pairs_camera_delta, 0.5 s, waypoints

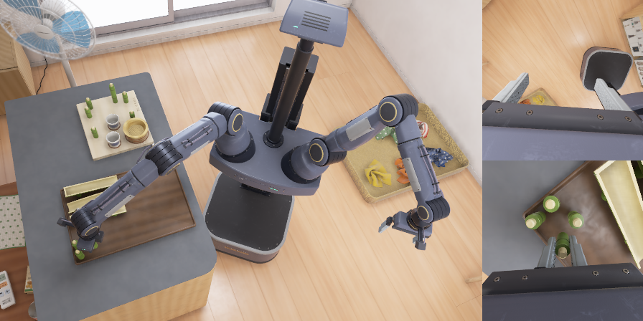R -535 296 1434, -22 47 85, 15 -85 51, 21. L 537 253 1362, -12 49 86, -95 -30 4, 110. Camera 1509, 12 -50 -86

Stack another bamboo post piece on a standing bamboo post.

R: position x=-2 y=-105 z=-46 rotation rx=-0.1 ry=+0.0 rz=+0.4 grip=-21 | L: position x=+0 y=+0 z=+0 rotation rx=+0.0 ry=-0.1 rz=+0.0
